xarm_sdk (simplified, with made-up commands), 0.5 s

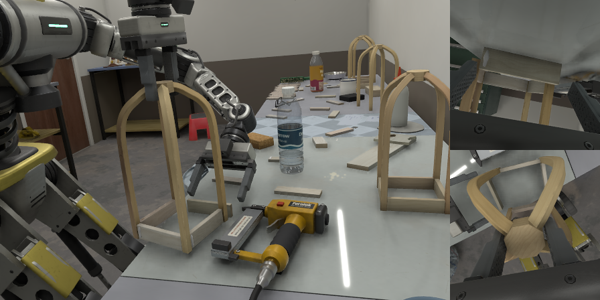R 323 -104 278, 0 0 -100, -48 -88 0, 44. L 383 -2 39, -31 -75 -59, 92 -38 0, 110. Base. Camera 474 -738 359, -8 95 -29, 99 5 -9
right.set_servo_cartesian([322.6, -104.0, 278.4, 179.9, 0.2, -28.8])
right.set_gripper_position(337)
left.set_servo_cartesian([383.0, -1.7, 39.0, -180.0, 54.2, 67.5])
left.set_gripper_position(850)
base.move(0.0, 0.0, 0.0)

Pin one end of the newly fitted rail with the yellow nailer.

right.set_servo_cartesian([322.6, -104.5, 278.7, 180.0, 0.2, -28.8])
right.set_gripper_position(261)
left.set_servo_cartesian([389.2, -18.8, 56.1, -180.2, 39.8, 67.5])
left.set_gripper_position(378)
